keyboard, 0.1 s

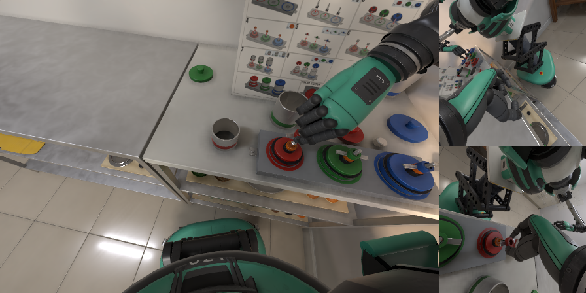R 180 240 172, -23 95 20, -64 1 -77, 10, tips 15 29 124, 15 64 125, 7 44 67, -10 42 59, -21 40 54. L -427 241 142, 1 100 1, -88 0 47, 21, tips 16 -22 106, 17 -73 108, 6 -44 74, -9 -40 66, -21 -39 59. Base. Camera 352, 3 87 49, 100 -4 0

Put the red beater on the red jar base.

R> f1 s1 x10
